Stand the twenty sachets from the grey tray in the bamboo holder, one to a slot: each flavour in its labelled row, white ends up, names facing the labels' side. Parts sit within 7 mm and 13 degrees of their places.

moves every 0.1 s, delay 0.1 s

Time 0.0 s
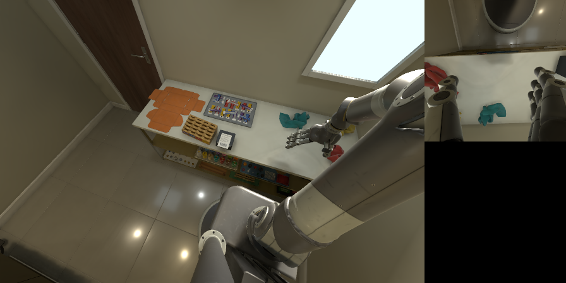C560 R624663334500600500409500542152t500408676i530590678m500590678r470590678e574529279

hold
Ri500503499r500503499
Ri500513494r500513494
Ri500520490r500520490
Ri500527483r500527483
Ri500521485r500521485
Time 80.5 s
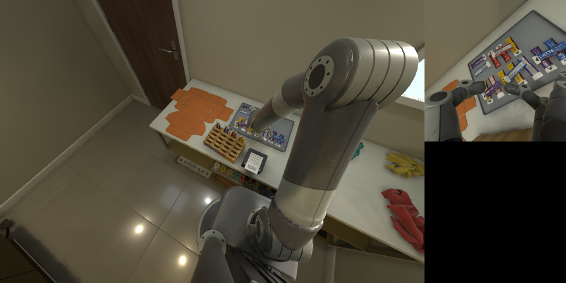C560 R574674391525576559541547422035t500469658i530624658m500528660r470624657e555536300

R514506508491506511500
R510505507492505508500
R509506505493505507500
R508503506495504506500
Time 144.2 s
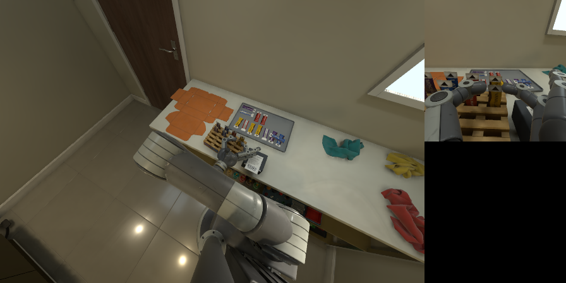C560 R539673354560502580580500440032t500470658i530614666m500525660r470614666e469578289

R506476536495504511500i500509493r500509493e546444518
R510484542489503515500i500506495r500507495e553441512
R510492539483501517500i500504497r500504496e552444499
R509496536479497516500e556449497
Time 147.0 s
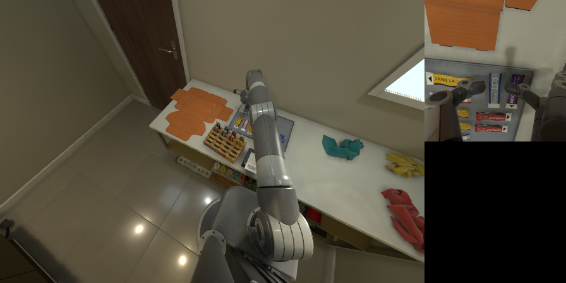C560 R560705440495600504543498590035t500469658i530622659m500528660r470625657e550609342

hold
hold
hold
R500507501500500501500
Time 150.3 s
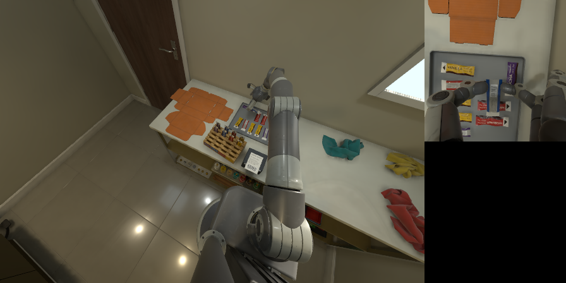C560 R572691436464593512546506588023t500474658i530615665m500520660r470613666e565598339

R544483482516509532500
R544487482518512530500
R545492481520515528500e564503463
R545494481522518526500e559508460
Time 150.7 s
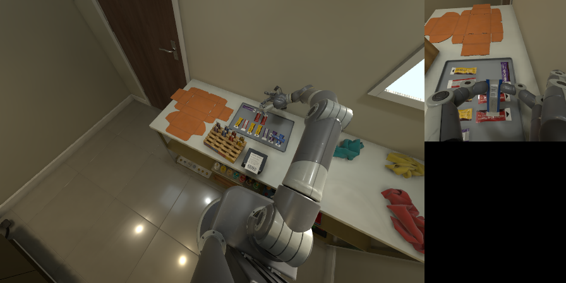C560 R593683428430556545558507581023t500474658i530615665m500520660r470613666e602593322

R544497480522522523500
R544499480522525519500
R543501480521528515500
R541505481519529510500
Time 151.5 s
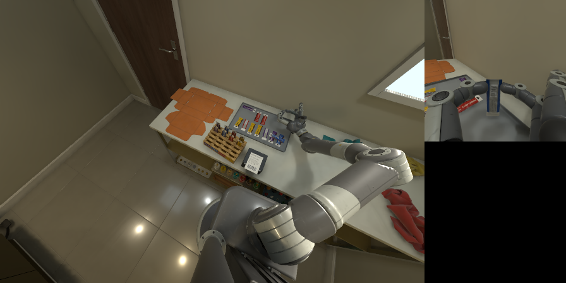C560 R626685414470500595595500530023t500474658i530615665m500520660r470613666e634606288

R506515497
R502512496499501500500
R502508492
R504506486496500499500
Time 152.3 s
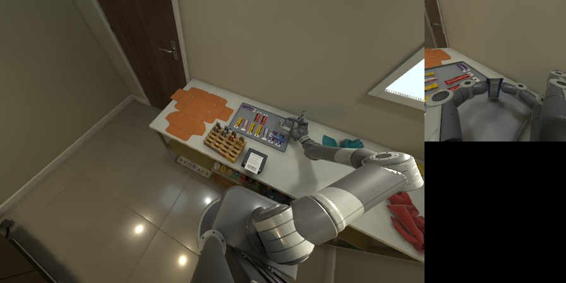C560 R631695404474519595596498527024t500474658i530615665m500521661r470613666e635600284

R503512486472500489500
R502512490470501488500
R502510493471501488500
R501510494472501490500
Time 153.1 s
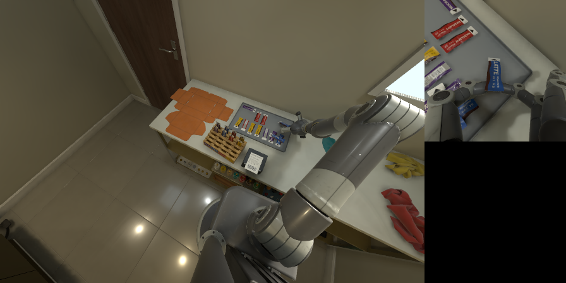C560 R633705396490584554596494528019t500476657i530616665m500518659r470616664e602570311

R500506500479501493500i500505496r500502498e453505536
R500507499477502493500t500502500i500502498r500498501e453513536
R500508499476502493500i500501499r500501499e452523536
R499506499477501492500m500501500e454528533
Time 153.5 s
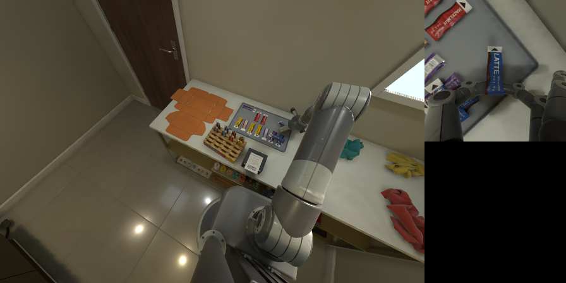C560 R634708394499597524596494528017t500477657i530619662m500517659r470615665e583575326

R499502500479501493500i500498501
R499500500486501495500r500505495
Ri500500499m500501500r500506495
R500500500i500503498
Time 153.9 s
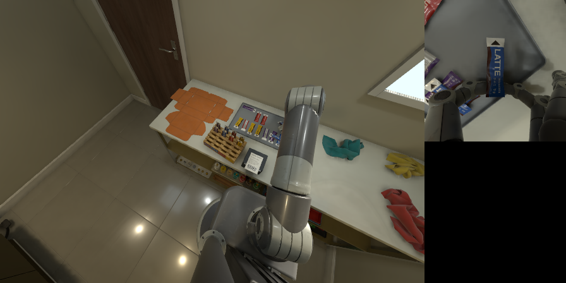C560 R634709394506600504596493528017t500477657i530617663m500518659r470616665e574583332

Rr500506495
Ri500502499r500505496
R501500496t500498500i500501499m500502500r500505496
R502499491t500495501i500503497m500506501r500504496
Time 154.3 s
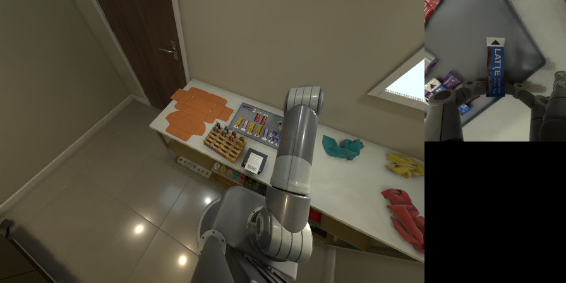C560 R634709394506600504596493528018t500477657i530621661m500519660r470621661e573583333

R504495484t500493501i500504496m500509501r500503497
R506490482t500494500r500504496
R501481497500503501500r500503497
R494473521500505502500r500505496
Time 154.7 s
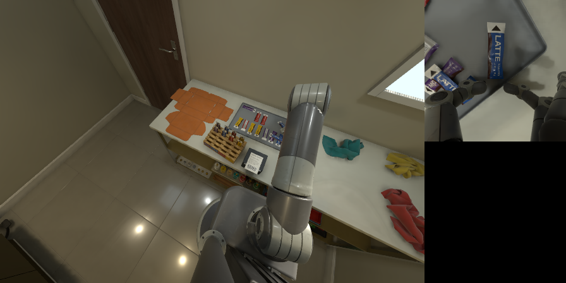C560 R636704389506600505596493526033t500471658i530624657m500527661r470621660e573577331

R487478540499503502500
R485490548
R487503544498498501500
R489510534498496500500
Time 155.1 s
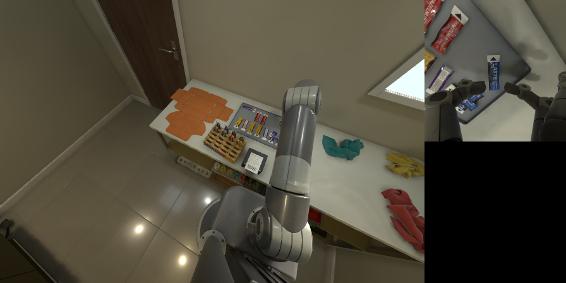C560 R630699407504600502597496525034t500470657i530624657m500528661r470623658e573588335

R494515520499497500500
R497518508500498500500
R500513502
hold
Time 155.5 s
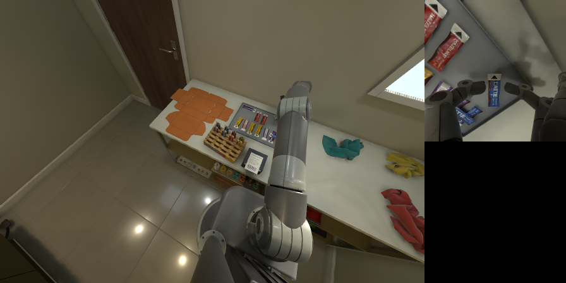C560 R628706412504600501596496528034t500470658i530624657m500528661r470623658e574598337

hold
hold
hold
hold
hold
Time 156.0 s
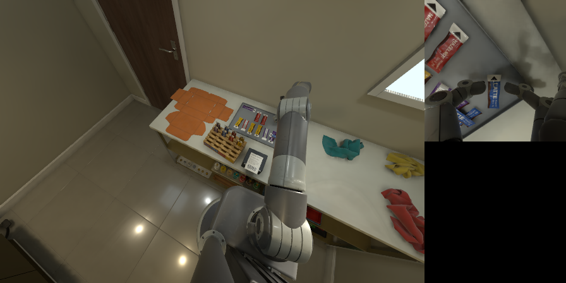C560 R628705412504600501596496528034t500470658i530624657m500528661r470623658e574598337

R501507499500499500500
R501514498
R501517499500499499500
R500514500
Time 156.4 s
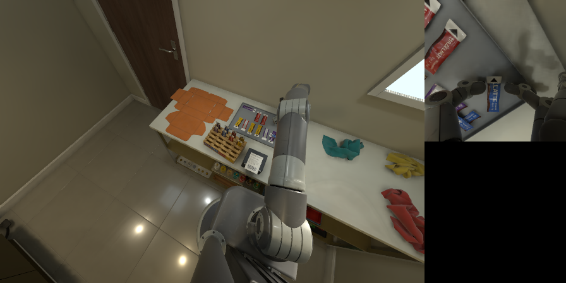C560 R629710412504600501596496529035t500470657i530624657m500528661r470623658e574601337

R500508500
hold
hold
Rt500505501m500495500r500501499
Rt500506501
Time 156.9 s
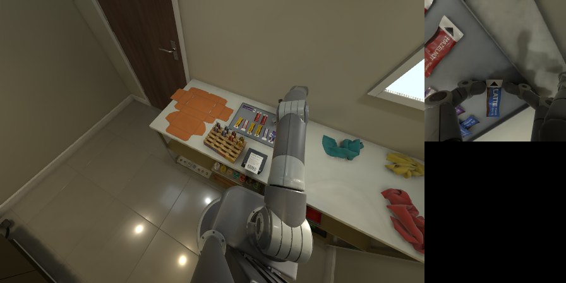C560 R629712412504600501595495529034t500470657i530624657m500528661r470623658e575602337

Rm500494500
Rm500494499
Rt500503500m500494499r500502498
Rt500499500i500499501m500498499
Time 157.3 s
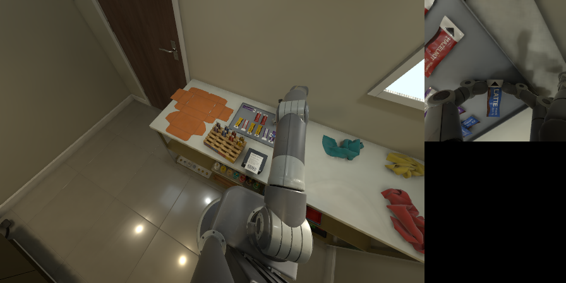C560 R629712412504600501596495529024t500474658i530624657m500522661r470623659e575602337

Rt500499499i500497503r500499501
Ri500495504r500498502
Ri500494505r500498502
Ri500494505r500498502
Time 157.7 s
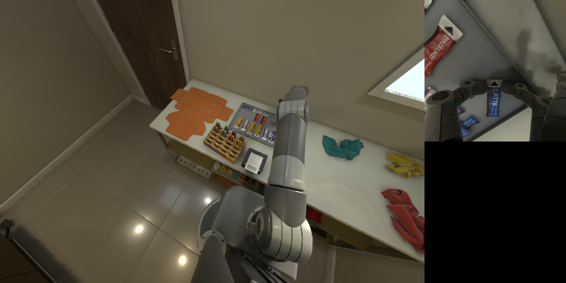C560 R629712412504600501595495529023t500474657i530621660m500520660r470621661e575602337

hold
R500500499i500495504
R500495499
R499488499t500502500m500498500r500499500
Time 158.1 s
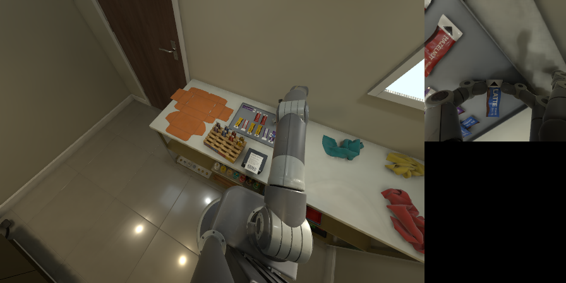C560 R629712412504600501596495529023t500473657i530615665m500520660r470619662e575601337

R497478499m500497499
R494469498501501501500r500498501
R488459494504504501500r500496503
R483452491507508501500
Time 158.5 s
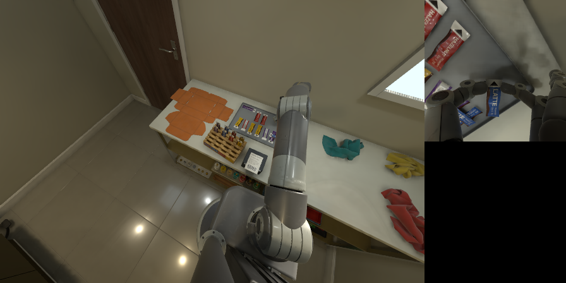C560 R627701411504600503596495528023t500474657i530614666m500520660r470617663e570587335

R479451489510512501500
R478456488513515500500
R476459487515517500500e468443470
R472459485517519500500
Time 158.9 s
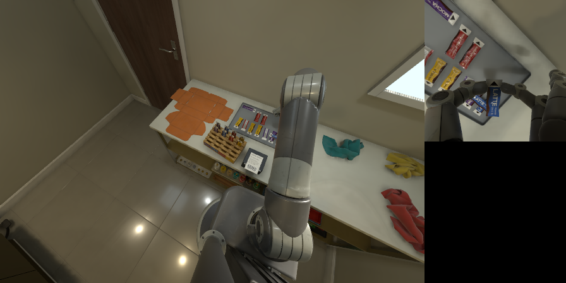C560 R617680407506598521599492507023t500474658i530614666m500520660r470613666e558560324

R468461483518520500500
R464463481518520500500
R458466479518519501500
R452469477519519501500
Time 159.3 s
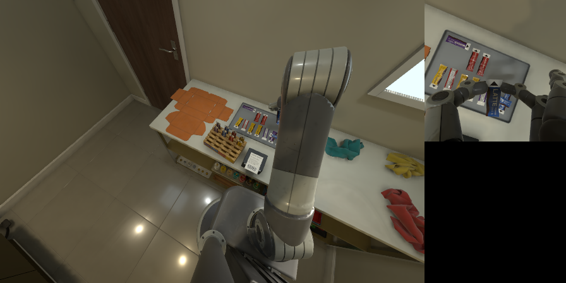C560 R603662400516588544597495474023t500474658i530613666m500520660r470613666e545538303

R448473474518518500500
R446478473516516499500
R444482474515514497500
R442486474514512496500
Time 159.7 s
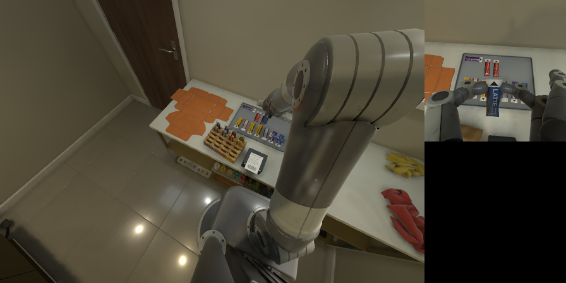C560 R579650389531573561586505450023t500474658i530613666m500520660r470613666e538526281

R441489473513509494500
R441492474513506491500
R440496475513504488500
R439500475512502485500
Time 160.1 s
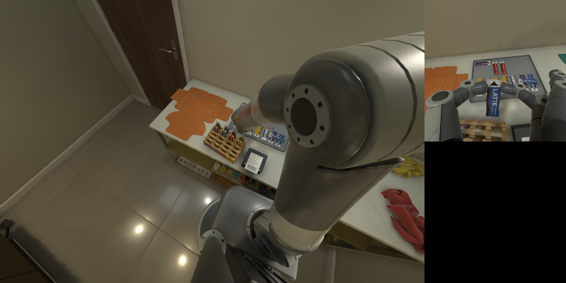C560 R553645377546556569580508441023t500474658i530613666m500520660r470613666e528525275

R439504474512500482500
R440509474512498480500
R444515477512497480500
R450520481511497482500e428548508
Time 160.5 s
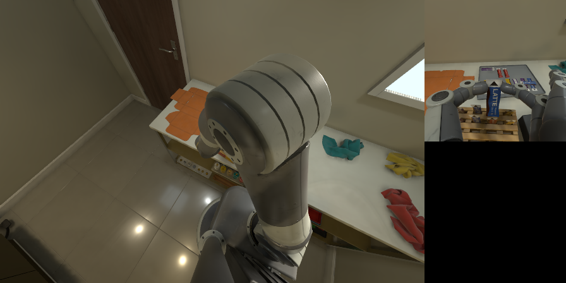C560 R528646366556529577581497442023t500474658i530613666m500520660r470613666e501537279

R457527485509497484500
R464535490506498487500
R471539496504499490500
R488537509503501494500
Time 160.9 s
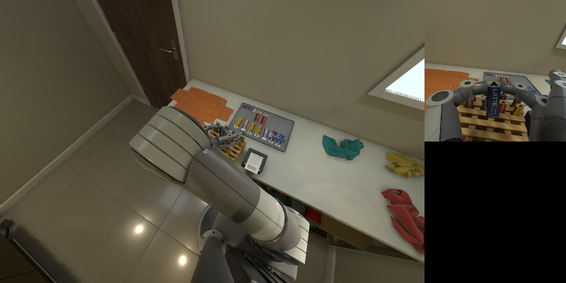C560 R512656360558508581581487444023t500474658i530613666m500520660r470613666e480555280

R504532520502503498500
R513522523
R512512518
R507505509
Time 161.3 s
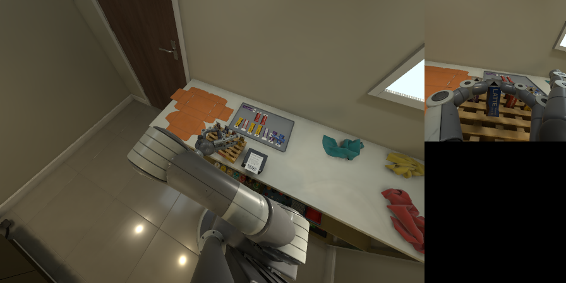C560 R511669366561502579579484440023t500474658i530613666m500520660r470613666e470573286

R503501502500500500500
hold
hold
R500500500
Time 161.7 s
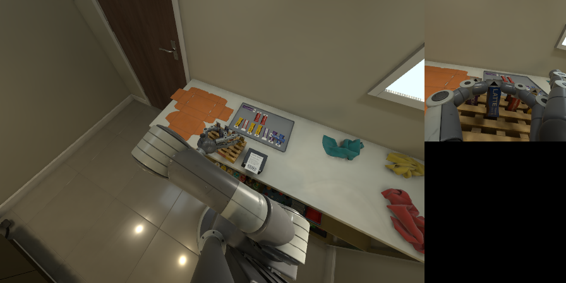C560 R513671369561502580579484440023t500474658i530613666m500520660r470613666e471574288

hold
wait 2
R501504501
R500507502500500499500e499508506
R497508504
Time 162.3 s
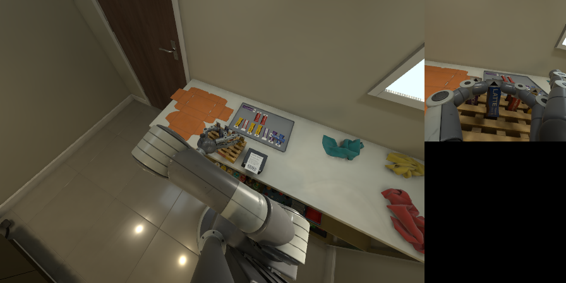C560 R513672369561502580579484440023t500474658i530613666m500520660r470613666e470576289

R496507504
R499507500502500503500
R504508496504500506500
R507512493505500507500
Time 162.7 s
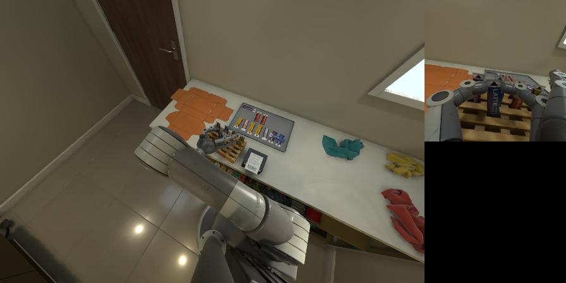C560 R512675370561501579579485440023t500474658i530613666m500520660r470613666e469578290

R508514493506500507500
R505514495504500505500
R502512497502500503500
R501507499
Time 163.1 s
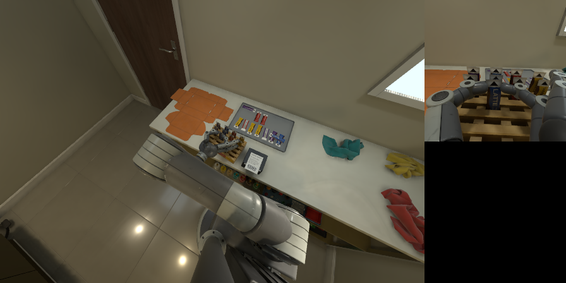C560 R515681367560501580580498440023t500474658i530613666m500520660r470613666e466586288

hold
hold
hold
R500500499t500501500m500499500
R499500498t500501500m500499500
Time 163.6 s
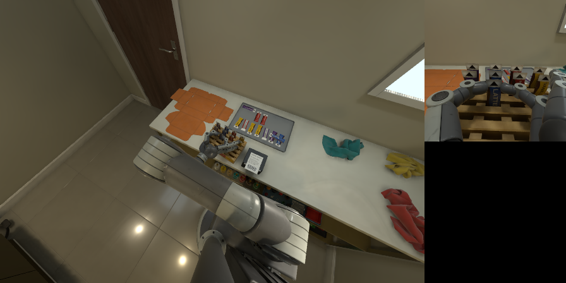C560 R515682367560501580580499440023t500474658i530613666m500520660r470613666e466586288

R497497496t500498500m500502500
R496493494t500497500m500503500
R496482494t500495500m500504500
R498471497500500501500i500503498m500506500r500503498
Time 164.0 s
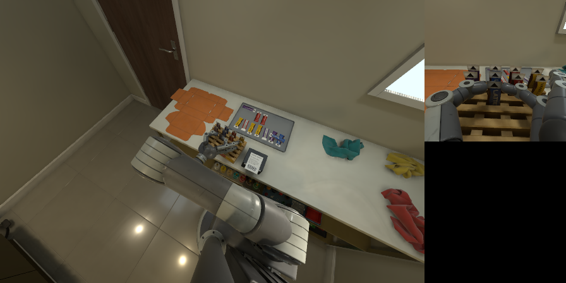C560 R513680365560501580580499440027t500472658i530613666m500522660r470613666e465584287

R505467505496499504500t500498500i500507495m500505500r500507495e517457491
R512467512491498507500i500508493r500509493e526447491
R515473516488497510500i500506494r500507494e539442499
R516482517486497512500i500504496r500505496
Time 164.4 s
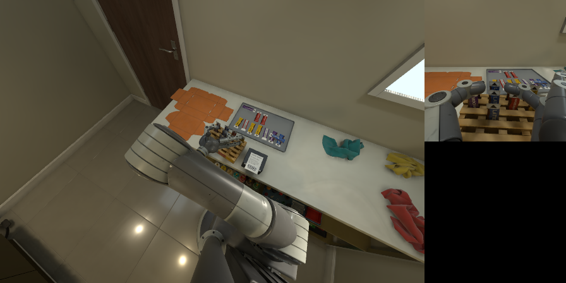C560 R516666369558513581581500442035t500469658i530620661m500527660r470621661e473566283

R517487519484496513500t500501500i500505496
R519489522482493514500i500508493
R521491523480491515500i500505496
R522494525480488513500
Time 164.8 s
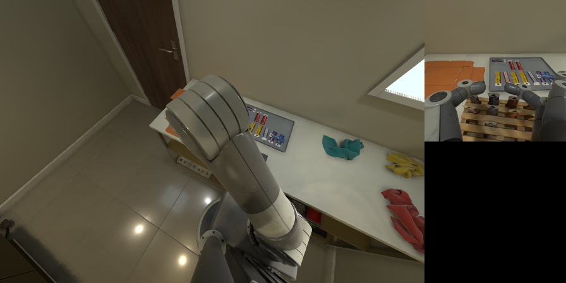C560 R525661379543548576586504449035t500470658i530624657m500528660r470624657e506538286

R523496527481485511500
R523499527482483508500
R524502528482480505500r500500499
R524504528482477502500
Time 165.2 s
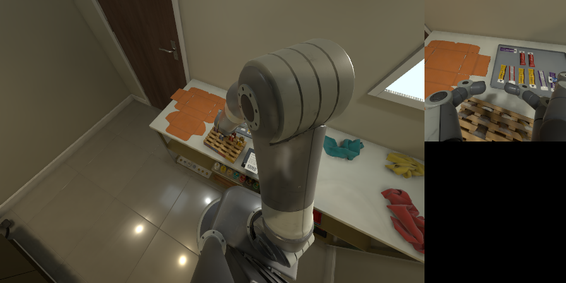C560 R533661389521570569595504468034t500470658i530624657m500528660r470624657e523531286

R524506527483476500500r500501499
R523508527483475499500
R523511528483471497500
R523514529483468495500e523525540
